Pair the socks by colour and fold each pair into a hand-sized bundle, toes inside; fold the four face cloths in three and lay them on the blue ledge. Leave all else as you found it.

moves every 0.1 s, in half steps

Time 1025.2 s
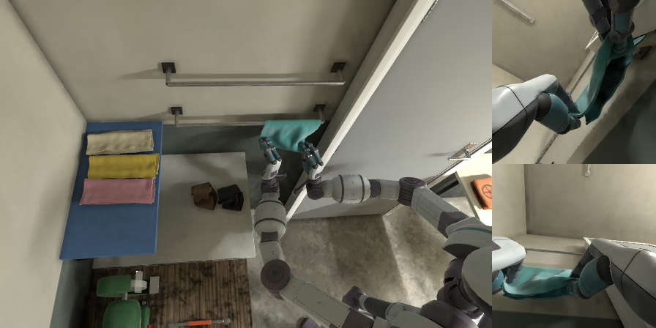C561 R587773426451455575525411462000t520544654i527562654m506559654e719801389 L542768428457454578478589540000t521455654i530434656m506436655e553786289

Lt500492499
Lt500494498
Lt501484495i499512496m501505498
Lt502474491i499519493m501509496
Lt503468487i498522490m501510495
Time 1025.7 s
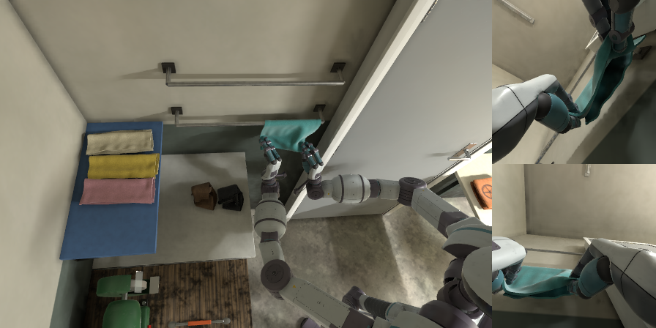C561 R587773426451455575525411462000t520544654i527562654m506559654e719801389 L542768428457454578478589540000t522455654i533436655m506439654e553786289

L500502500
Li495521491
L502504500
hold
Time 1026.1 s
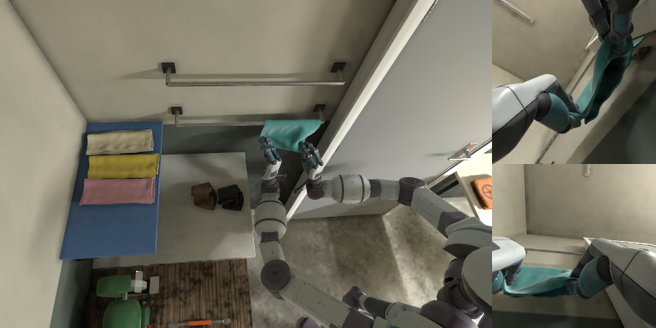C561 R587773426451455575525411462000t520544654i527562654m506559654e719801389 L542769428457454578478589540000t522455654i533437655m506441654e553786289

L500504500
hold
L500502500
L500502500
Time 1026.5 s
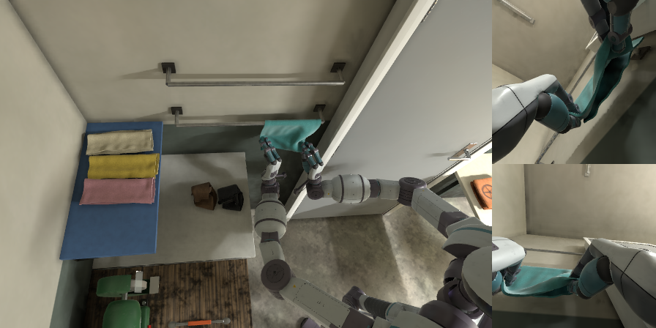C561 R587773426451455575525411462000t520544654i527562654m506559654e719801389 L542769428457454578478589540000t522455654i533437655m506441654e553786289

L500504500
hold
L500504500
hold
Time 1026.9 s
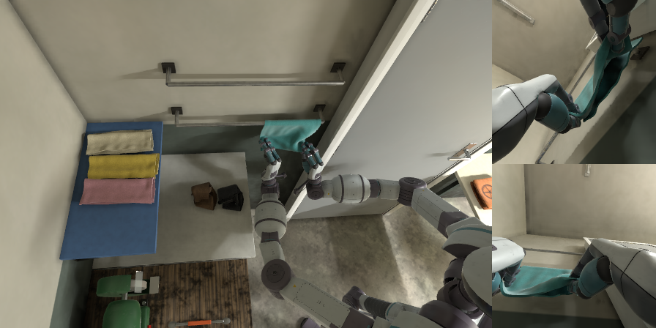C561 R587773426451455575525411462000t520544654i527562654m506559654e719801389 L542770428457454578478589540000t522455654i533437655m506441654e554786289

L500504500
hold
L500502502
L500502502
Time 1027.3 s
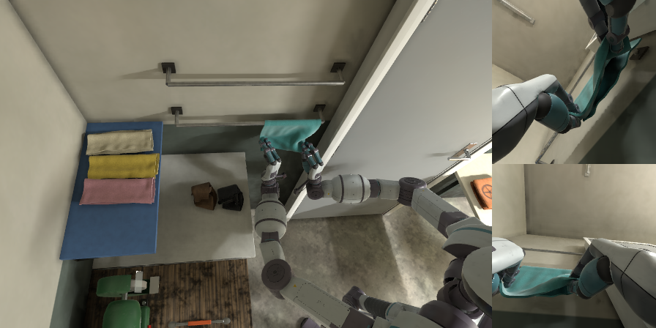C561 R587773426451455575525411462000t520544654i527562654m506559654e719801389 L542770428457454578478589540000t522455654i533437655m506441654e554787289

L500504500
hold
L500504500
hold
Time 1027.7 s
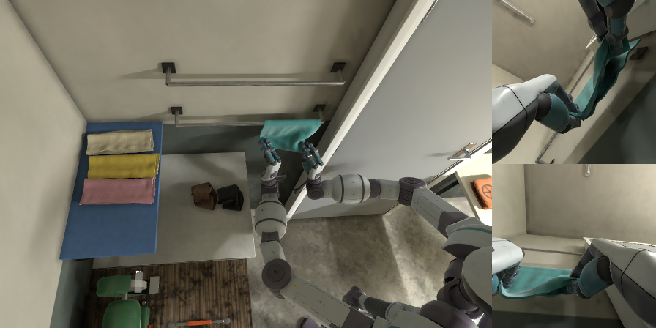C561 R587773426451455575525411462000t520544654i527562654m506559654e719801389 L542771428457454578478589540000t522455654i533437655m506441654e554787289

L500504500
hold
hold
L498502500
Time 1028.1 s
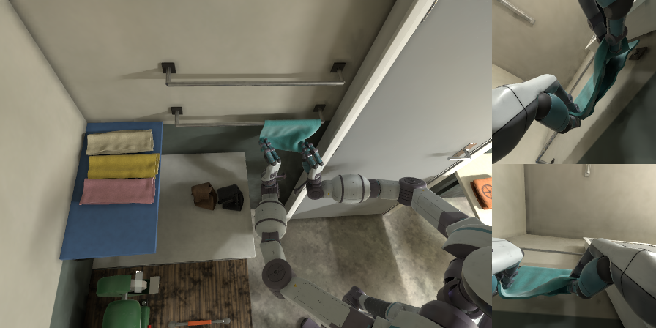C561 R587773426451455575525411462000t520544654i527562654m506559654e719801389 L542771428457454578478589540000t522455654i533437655m506441654e555787289

hold
L500502500
hold
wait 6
R501496496 L499494494
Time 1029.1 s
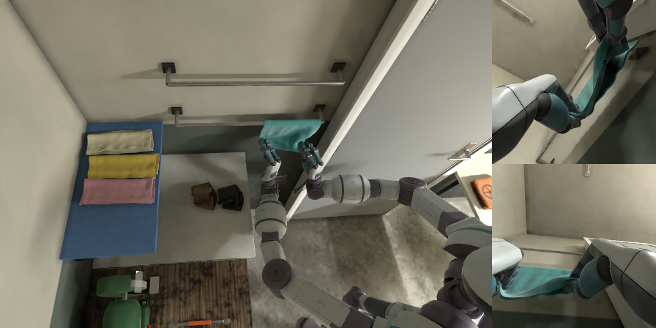C561 R587773426451455575525411462000t520544654i527562654m506559654e719801389 L542772428457454578478589540000t522455654i533437655m506441654e555787290

R503488491500500498500 L499488484
R504480485 L500480474498500498500
R505474481 L500474465e462490458
R504466475498500498500 L497464460498500500500
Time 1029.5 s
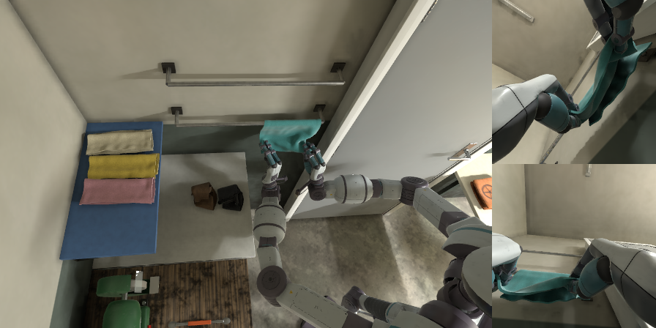C561 R588768423451455575524410463000t520544654i527562654m506559654e721800390 L542767422456456578479590539000t522455654i533437655m506441654e549786283

R504458473496500499500 L495456458498500500500
R503450471493500497500 L495450460493500497500
R503448471491500495500 L498446462491502495500
R503444469491500493500 L498444464491502495500
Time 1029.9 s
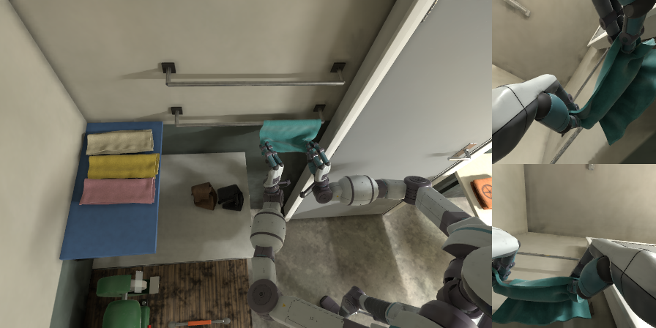C561 R588758417450461577521408468000t520544654i527562654m506559654e724799390 L541757414455461581481592534000t522455654i533437655m506441654e540783271

R501442467491500493500e512488508 L498442466491502495500
R499440470491500493500 L497440470489502494500
R497438472491498493500 L495438472489502494500e466468453
R498440474491498493500 L495440472489502496500e469468459
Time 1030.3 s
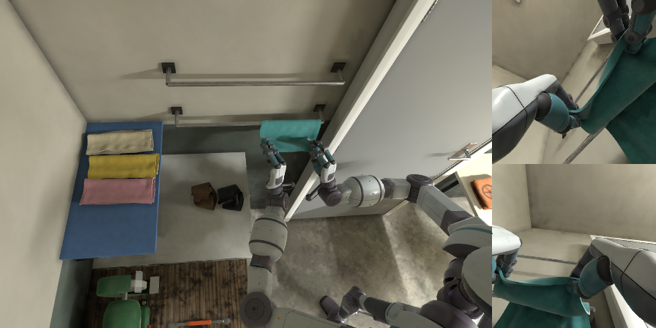C561 R587746411448470580517405475000t520544654i527562654m506559654e725797391 L540744408454470584486595526000t522455654i533437655m506441654e533778261

R498438474491500493500 L494438475489502496500e471468460
R496440474489500494500 L492440477489504494500e473468462
R492438475487500492500 L488438480487504494500e473464462
R488440476487500492500 L485438480487504494500e473462462
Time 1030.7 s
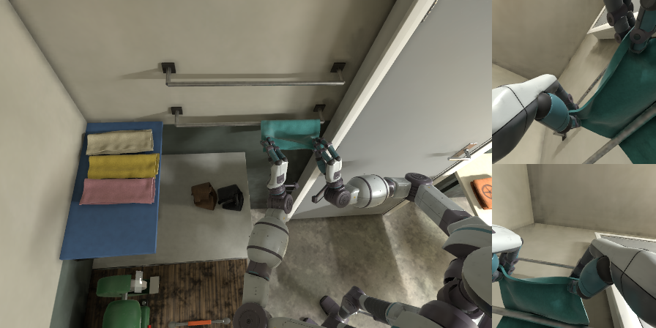C561 R586733406447480582511402483000t520544654i527562654m506559654e722796392 L538732404455480587490598518000t522455654i533437655m506441654e527771252

R486438476487502492500 L483438481487504492500e476460464
R482440477487502492500 L481440481487504492500e476458464
R480438479487500492500 L479438481487504494500e476454464
R478440479486500490500 L477440484485506494500
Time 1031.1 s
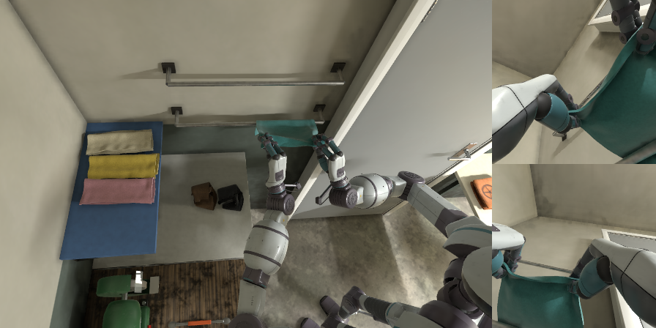C561 R582721401446491584505400493000t520544654i527561654m506559654e713796394 L534720400457491590496600508000t522455654i533438655m506441654e522762245

R477440482488500490500e437482513 L476440488485506492500
R475440482488502492500e431476512 L474440490487504492500
R473444484489502494500e426476508 L473442494487506494500
R469442487489502494500e422476505 L469442497487506496500
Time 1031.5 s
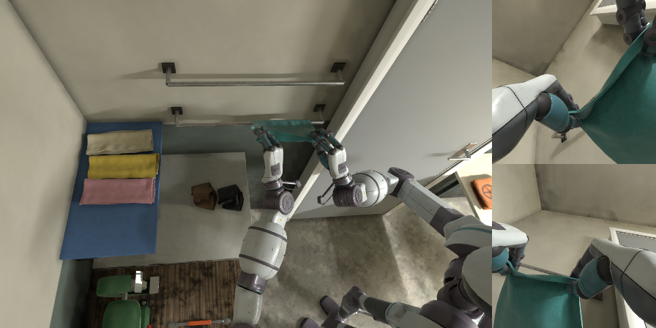C561 R576709398447501585499400501000t520544654i527561654m506559654e698791396 L529707398460502592501600498000t522455654i533438655m506441654e518752240

R465448488489504494500e417474502 L465448498487506496500
R463446486489504494500e413470500 L459446499489506496500
R461446486489504494500e412466496 L458444501489508494500
R460448489489504494500e412464494 L458448503489508494500
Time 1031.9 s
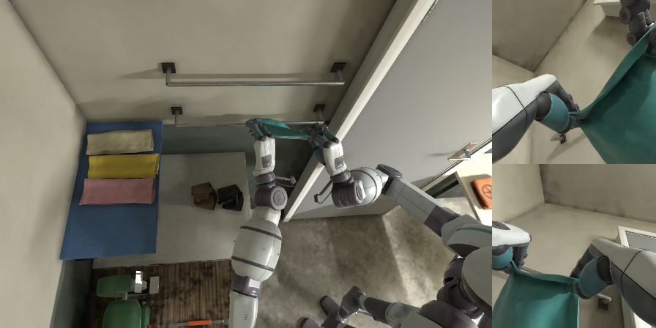C561 R568698395450511586495401509000t520544654i527561654m506559654e681786396 L521697399465511593504599490000t522455654i533438655m506441654e516741236

R458448491489504494500e414460492 L456446503489506496500
R456452493489504494500e417460490 L458452505487506496500
R456452493491504495500e421458487 L458450505489506496500
R457454497493506495500e429458486 L457456509491508497500
